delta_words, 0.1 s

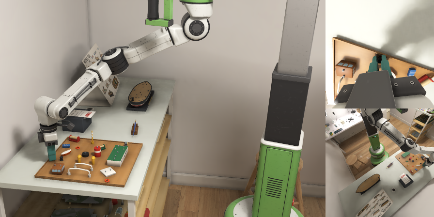R -449 825 1430, 0 100 0, -38 0 93, 13. Base. Camera 1692, 1 39 92, 100 -2 0

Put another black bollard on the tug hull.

R up 6 away 1 tipaway 0 close 2 B500500500
